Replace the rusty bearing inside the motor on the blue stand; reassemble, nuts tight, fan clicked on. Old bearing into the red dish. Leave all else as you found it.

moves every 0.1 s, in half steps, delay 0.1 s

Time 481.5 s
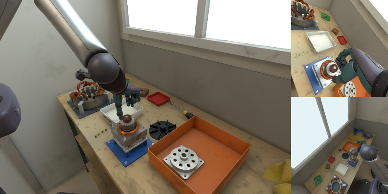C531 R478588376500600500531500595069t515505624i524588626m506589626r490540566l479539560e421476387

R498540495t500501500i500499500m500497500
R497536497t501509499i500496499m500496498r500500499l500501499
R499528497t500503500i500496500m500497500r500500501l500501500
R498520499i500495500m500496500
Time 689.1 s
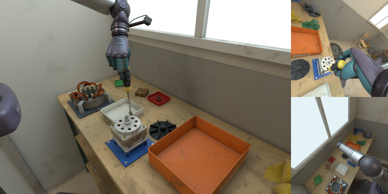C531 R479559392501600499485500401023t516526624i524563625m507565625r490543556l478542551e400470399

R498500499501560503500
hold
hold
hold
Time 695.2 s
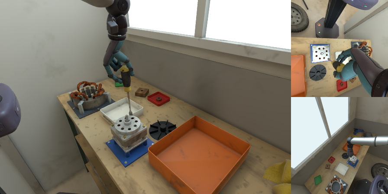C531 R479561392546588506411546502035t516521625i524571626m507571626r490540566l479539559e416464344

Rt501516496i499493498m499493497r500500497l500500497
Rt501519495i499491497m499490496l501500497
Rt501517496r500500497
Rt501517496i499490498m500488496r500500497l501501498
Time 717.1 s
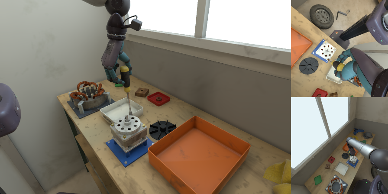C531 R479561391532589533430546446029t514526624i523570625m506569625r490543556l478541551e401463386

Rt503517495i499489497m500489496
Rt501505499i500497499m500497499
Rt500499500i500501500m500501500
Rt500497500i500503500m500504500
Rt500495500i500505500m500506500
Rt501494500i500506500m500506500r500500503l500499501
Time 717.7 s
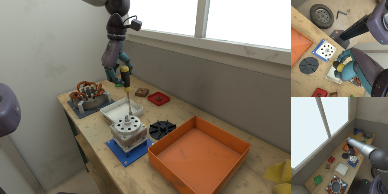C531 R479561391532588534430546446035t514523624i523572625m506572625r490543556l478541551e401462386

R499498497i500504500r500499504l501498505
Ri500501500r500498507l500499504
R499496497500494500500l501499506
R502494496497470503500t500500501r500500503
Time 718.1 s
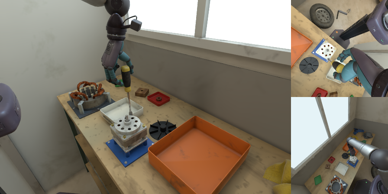C531 R479561391532588534430547446044t515518624i523577625m506577625r490541562l478540555e401462385

R503490497494440504500r500500502l501499504
R508486497489400506500r500500502l500500502
R510484498487370505500r500499502
R512486499486348502500
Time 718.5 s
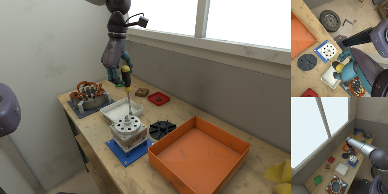C531 R479560391519590539450543425044t515518625i523576625m506577625r490541565l479539559e402462385

R511490501485340500500r500499501
R508494501486336498500
R506496505485334495500
R506496507486332492500
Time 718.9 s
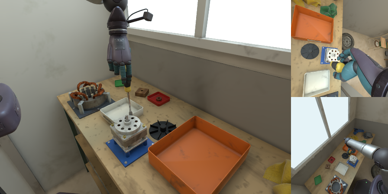C531 R479558391490593537512538408044t515518625i523576625m506577625r490540566l479539559e400461382

R503498508490332489500
R501498507493332486500
R497498507496336485500
R496496505499344484500
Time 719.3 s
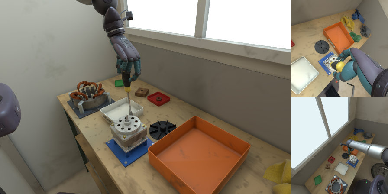C531 R480558392471595510586530458044t515518625i523576625m506577625r490540566l479539559e396457375

R496496505500354485500
R497496503502362486500
R496498500506370487500
R496498498508374488500
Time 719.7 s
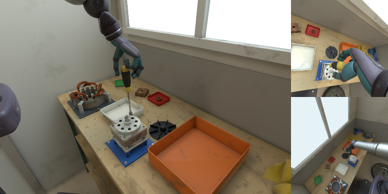C531 R479558392478597489592524530044t515518625i523576625m506577625r490540566l479539559e395454364

R495498498510372492500
R495496498512368492500
R495496498513358495500e569532411
R495496498517348497500
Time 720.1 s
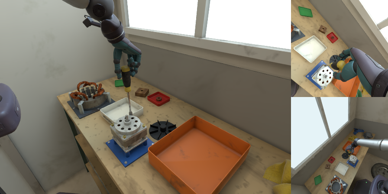C531 R479558392492598483554519582044t515518625i523576625m506577625r490540566l479539559e400455353

R495496498517340501500
R497496497518336504500
R498498495518334508500
R499504493515334511500
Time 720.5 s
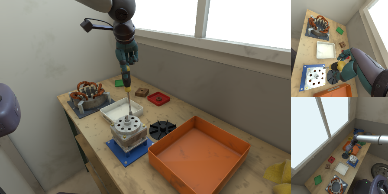C531 R479558392504599489477512597044t515518625i523576625m506577625r490540566l479539559e413462341

R499506493512346512500
R499510493509366515500
R498508495505400513500
R497506497502438510500
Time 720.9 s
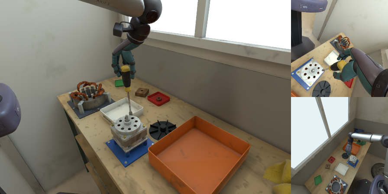C531 R479559392504600499415503552044t515518625i523576625m506577625r490540566l479539559e429476340

hold
hold
hold
hold
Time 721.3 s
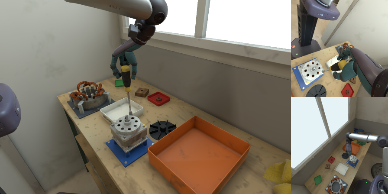C531 R479560392500600500406500535044t515518625i523576625m506577625r490540566l479539559e434481343

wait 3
R497498501
hold
hold
Rt500506500i500495500m500495500
hold
Ri500495500m500495500
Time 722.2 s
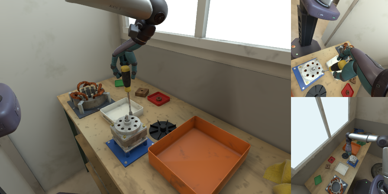C531 R479560392500600500406500535039t515520625i523574625m506574625r490540566l479539559e435481343

Rt500505500i500495500m500495500
Rt500505500i501495500m500495500
Rt500505500i501495500m500495500
Rt500500499i500495500m501500500
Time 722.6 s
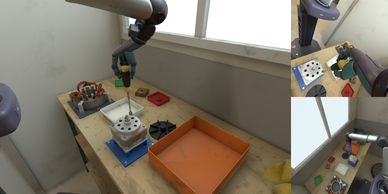C531 R479560392500600500406500535029t515525625i524568625m506569626r490540566l479539559e435481343

Ri500494500
Rt500509498i499497499m500496498
Rt502524494i499492497m499489496r500500498l500500498
Rt502526493i498492497m499489496r500500497l501500497
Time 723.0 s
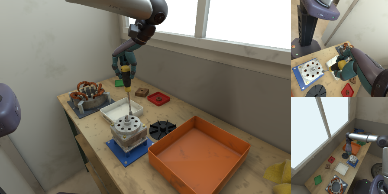C531 R479560392500600500406500535027t515525624i524565626m507569625r490540566l479539559e435481343

Rt503527492i498489497m499487496
Rt503527491i498487496m500486495r500500497l501501497
Rr500500497
Rt502527490m500485494l500500498
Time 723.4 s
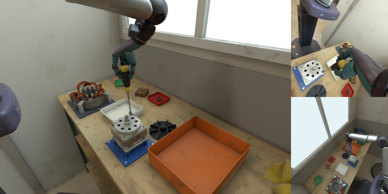C531 R479560392500600500406500535025t515527624i524566625m506569625r490540562l479540556e435481343

Rt502528489i498486495r500500497l500500498
R496498500500514500500t503529489m499484494l500500498
R496498500500540500500i497485495r500501497l500501498
R496498498500568500500t503530489l500501498
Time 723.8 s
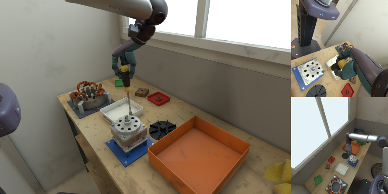C531 R479560392500600500407500537024t515528624i525565625m506569625r491540559l479540553e435481343

R497498497500590500500m500483494
R499498497500602500500t503531488r499501499l500501499
R498498499500610500500t504532487i498484494m500483493r499501499l500501499
R498498499500612500500t504535485i497482494m500481492
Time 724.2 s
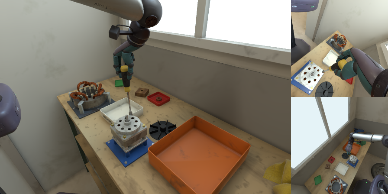C531 R479560392500600499432500574024t515528624i524565625m506568625r490541557l478541551e429476338

R498498499501614498500t504536485r500501499
R498498499501614498500
R498498499501614498500r500502499
R497498497501614498500
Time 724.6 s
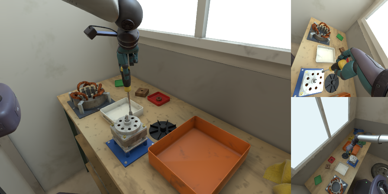C531 R479560392500600499485501599024t514528624i524565625m506568625r490542556l478542551e418466336

R497498497501614498500
R497498497501614498500
R497498497501612498500
R499498497501608498500
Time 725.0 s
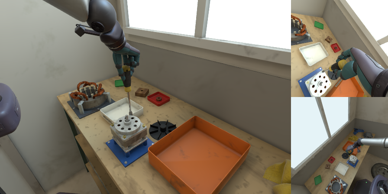C531 R479560392500600500543501590024t514528624i523565625m506568625r490543556l478542551e405458340

R498498499500598500500
R498498499500590500500
R498498499500582500500
R498498499501574498500e457490575
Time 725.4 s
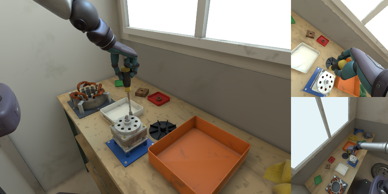C531 R479560392499600499582501558024t514528624i523565625m506568625r490543556l478542551e394453350

R498498499501570498500
R498498499501566498500e466498575
R500498500500568500500e471502579
R500498500500570500500e475506574
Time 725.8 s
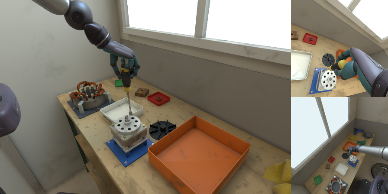C531 R479560392499600500597501525024t514528624i523565625m506568625r490543556l478542551e388452361

R501498498500576500500
R501498498498588499500
R501498498498600499500e487524597
R501498498498608499500
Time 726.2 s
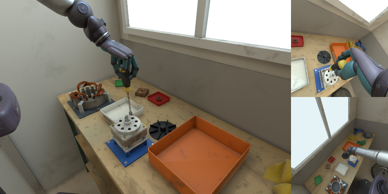C531 R479560392499600501599501486024t514528624i523565625m506568625r490543556l478542551e385453373

R501498498499612497500
R499498497498614499500
R498498499498614499500
R498498499498614499500
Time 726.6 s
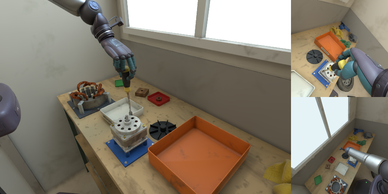C531 R479560392500600500575500434024t514528624i523565625m506568625r490543556l478542551e385458387

R498498499500614500500
R498498499500614500500
R499498497500614500500
R499498497499612502500
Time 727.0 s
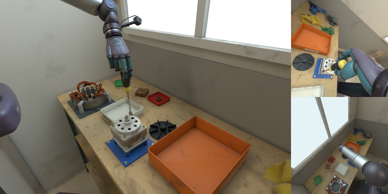C531 R479560392500600500532500405024t514528624i523565625m506568625r490543556l478542551e391466400

R499498497499612502500
R498498499501606503500t506536485
R497498497502594501500
R497498497502564501500
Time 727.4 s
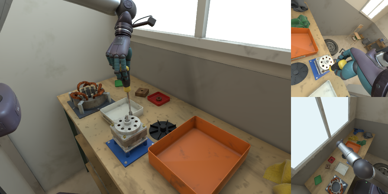C531 R479560392500600500468500405024t514528624i523565625m506568625r490543556l478542551e402476407

hold
R499498497499516502500
hold
R499498497
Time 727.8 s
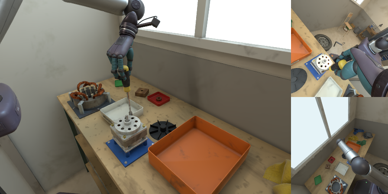C531 R479560392500600500449500414024t514528624i523565625m506568625r490543556l478542551e407480407

hold
Rt504526491i498487496m500486495
Rt501508498i499496499m500496499
Rt500499500i500501500m500501500
Rt500497500i500503500m500503500
Rt500494500i500505500m500505500
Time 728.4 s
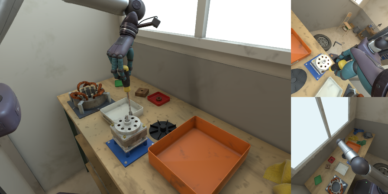C531 R479559392500600500448500415026t514526625i524565625m506569626r490543556l478542551e408481407

Rt501489499i500511499m500511499r500499502l500499501
Rt501492500i500510500m500508500r500498506l501498505
Rt501496500i500506500m500502500r500498504l500498504
R499500497500494500500i500501500r500498506l501498506
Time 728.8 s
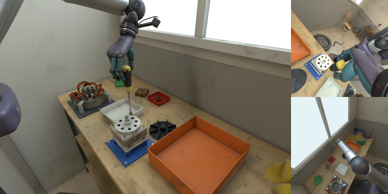C531 R479559392500600500448499415046t514517624i524576625m506579625r490542558l478541552e408481407

R499496497500472500500t500501500i500499500m500497500r500499505
R499494497502444501500r500499505l501500504
R499490497503408499500t500501500r500500502l500500502
R498490499501378498500r500500501e414426467
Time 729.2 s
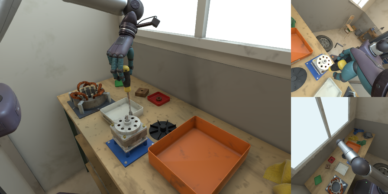C531 R479559392500600500457499410045t515517624i524576625m506577626r490540565l479539558e406479407

R498490499500358500500
R498494499498348499500
R498498499498344499500
R498500499500344500500
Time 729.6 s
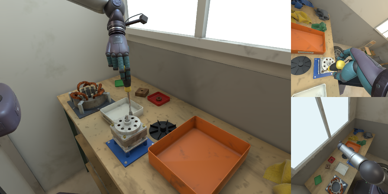C531 R479558392500600500521501402044t515517624i524576625m506576626r490540566l479539559e393468401

R497500501500342500500
R496500500500348500500
R496498498501368498500
R496498498502390496500
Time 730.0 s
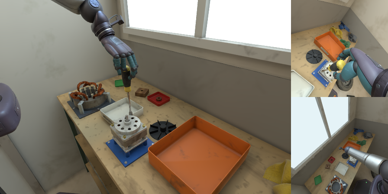C531 R479558392498600500585501448044t515517624i524576625m506576626r490540566l479539559e384456385

R498496499502408496500
R499496497502418496500
R500496496501424498500
R500496496501426498500e526494419
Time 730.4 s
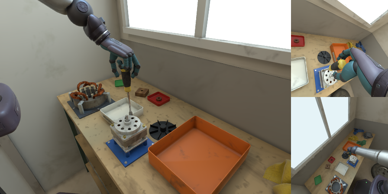C531 R479558393499600500600501500044t515517624i524576625m506576626r490540566l479539559e385452370

R502496496501428498500
R501496498501430498500e530502430
R502496496501426498500
R501496498501418498500
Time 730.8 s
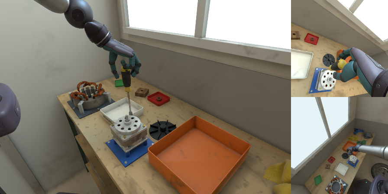C531 R479559392499600499593501536044t515517624i524576625m506576626r490540566l479539559e389451358

R501496498503412499500
R501494498503400499500
R500496500503382499500e577536427
R500496500503364499500
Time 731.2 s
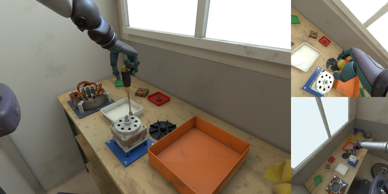C531 R479558392499600499569502572044t515517624i524576625m506576626r490540566l479539559e396454347

R499498497503352499500
R500498496503346499500
R498500495502344501500
R498502495502344501500
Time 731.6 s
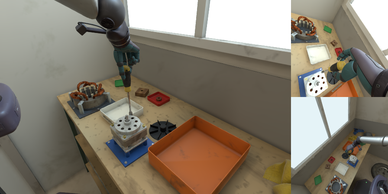C531 R479558393500600499505501600044t515517624i524576625m506576626r490540566l479539559e410461338

R498506495499344502500
R498508495497352501500
R498510495497370501500
R497510497497398501500
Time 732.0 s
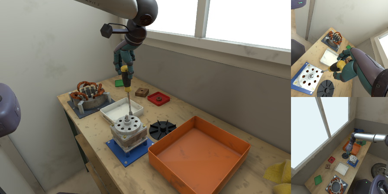C531 R479558392501600501431500573044t515517624i524576625m506576626r490540566l479539559e427474338

R496506498497436501500
hold
hold
R498500499
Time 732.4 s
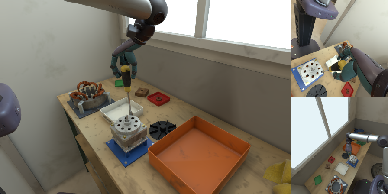C531 R479559392500600501407500537044t515517624i524576625m506576626r490540566l479539559e434481343

hold
hold
Rt500505500i500495500m500495500
hold
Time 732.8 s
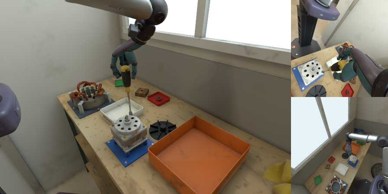C531 R479559392500600500406500535044t515517624i524576625m506576626r490540566l479539559e435481343

Rt500505500i500495500m500494500
Rt500504500i500495500m500494500
Rt500504500i500495500m500494500
Rt500504500i500495500m500494500
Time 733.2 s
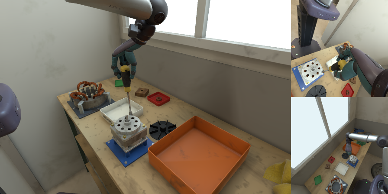C531 R479560392500600500406500535031t515523624i524569625m506569626r490540566l479539559e435481343

Rt500499500i500495500m500497500
Rt501511498i499496499m500495498
Rt502525492i498490497m500490495r500500497l501501498
Rt504538485i498485494m499484492
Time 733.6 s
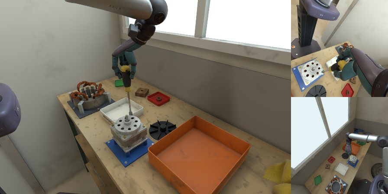C531 R479559392500600500406500535028t515524625i524566625m506566626r490540566l479539559e435481343

Ri498483494r500500497l501500497
Rt503535486i498482494m500482492r500500497l500500498
Rr500500497l500500498
Rr500500497l500500498
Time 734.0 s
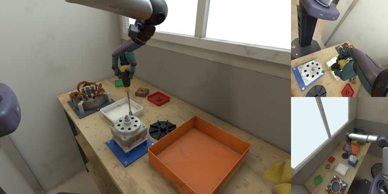C531 R479560392500600500406500535025t516527624i525566625m506566625r490540562l479539556e435481343

R498498499500510500500
R498498499500534500500r500501497l500501498
R498498499500560500500
R496498498500586500500r500501498l500501498
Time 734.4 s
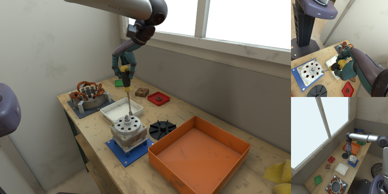C531 R479560392500600500409500542025t515526624i525566625m507566625r490541559l479540554e434480343

R496498498500600500500
R496498498500610500500t506535486r499501498l500501498
R498498499500612500500
R498498499500614500500
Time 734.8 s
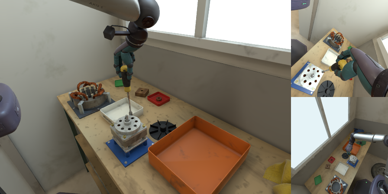C531 R479560392500600500441500581025t514526624i525565625m507566625r490541557l478541552e427474337

R499498497501614498500i496483494r500502499
R499498497501614498500
R497498497501614498500
R497498497500614500500t509535485m498481491
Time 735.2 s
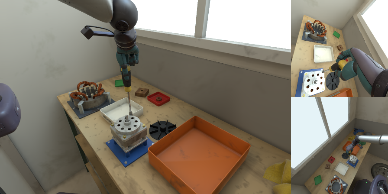C531 R479560392500600500496500600024t512526624i525565625m507566625r490543556l478542551e415465336

R497498497500606500500
R499498497501586498500
R499498497501566498500t512534486i497486495m499480492
R499496497501550498500
